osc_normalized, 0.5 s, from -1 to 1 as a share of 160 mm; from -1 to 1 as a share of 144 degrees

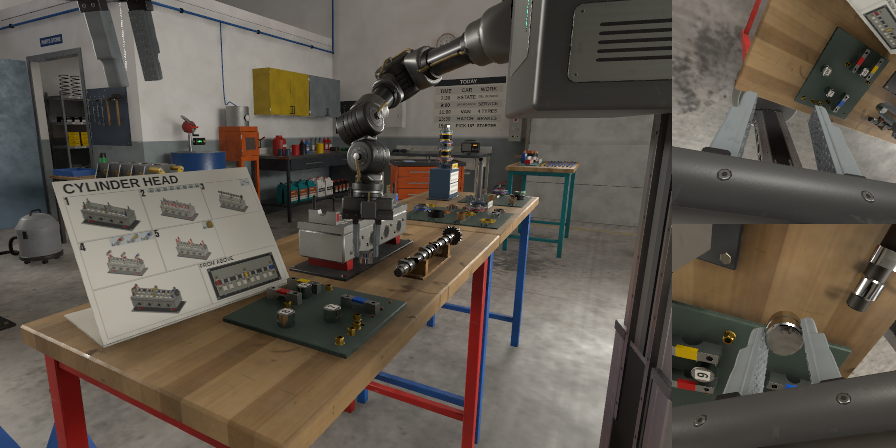R 397 -247 78, -1 12 -99, -96 -28 -2, 31. L 557 247 407, -1 -22 -97, -1 -97 22, 48. Base. Camera 197 679 343, 27 -94 -21, -96 -28 0

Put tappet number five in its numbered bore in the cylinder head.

[0.006, 0.340, 0.265, 0.165, 0.019, -0.032, 1.00, -0.268, -0.339, -0.474, -0.175, 0.008, -0.008, 0.13, 0.000, 0.000, 0.000]
